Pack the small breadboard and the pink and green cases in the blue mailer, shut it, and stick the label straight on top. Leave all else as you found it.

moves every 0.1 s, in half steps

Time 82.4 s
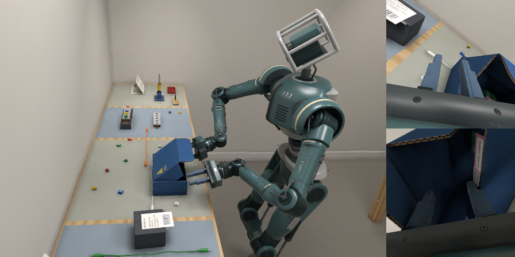C528 R497696557413527459524596511052e547653650 L506694512404516477473469591028e595674460

R491488500504500489500 L502508547468514508500
R489486499505500491519 L501508544469514506500e481504519
R491488500505500491500 L502508542470512504500e481502517
R493492501502500492516 L501506535475510504500e487502516
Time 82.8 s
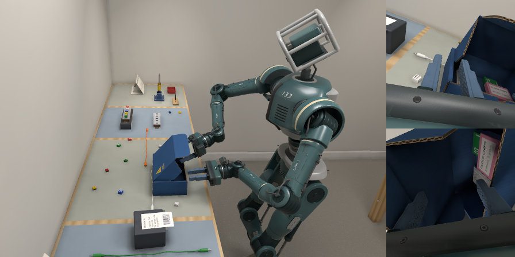C528 R495694557415534460531594514079e545649650 L506695520402508484483488598028e592675464

R496496500501500494500 L500504525484508505500
R496498500502500496507 L500504513492504502500
R498498499
hold
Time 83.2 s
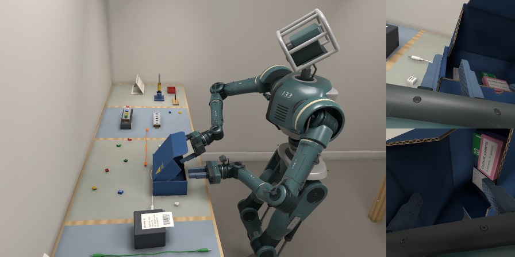C528 R494693557416538460534593515095e544647650 L506696525401504487487499599028e590676466

hold
L485500499499500502496
L469500499
L453500499
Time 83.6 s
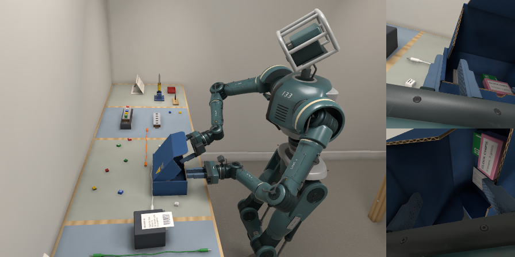C528 R494693557416538460534593515095e544647650 L503696525401503487487499599024e589676467

L442502498499500502500
L441502495
L448500495
L462500495
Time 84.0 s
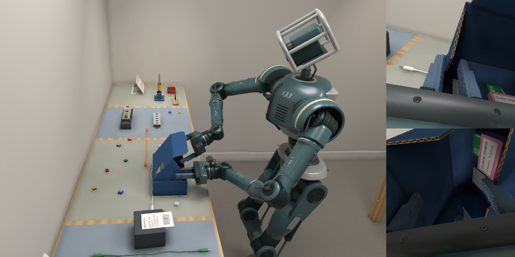C528 R494693557416538461534593516095e544647650 L491697524401502487487499599024e584675471

L475500496
L488500498
hold
hold
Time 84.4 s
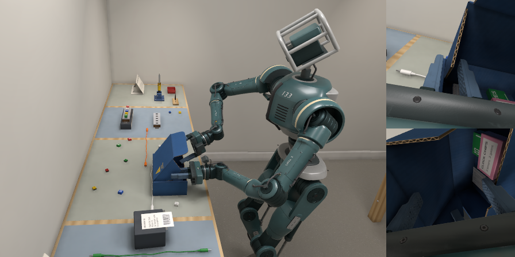C528 R494693557416538460534593516095e544647650 L487697524401502487487499599024e582674472

L500500500500500500476
hold
hold
hold
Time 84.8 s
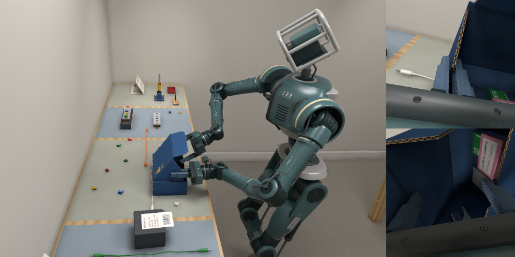C528 R494693557416538461534593516095e544647650 L487697524401502487487499599003e582674472

hold
hold
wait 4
R502500501500500500461
R512496502
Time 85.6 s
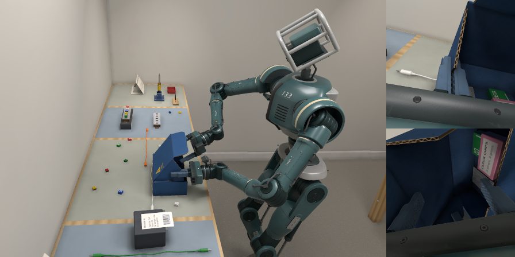C528 R495693557416537461534593515085e544647650 L487697524401502487487500599002e582674472

R531492506501500498500
R557486508502500496500e502492513
R575478509504502493500
R563464505505504487500
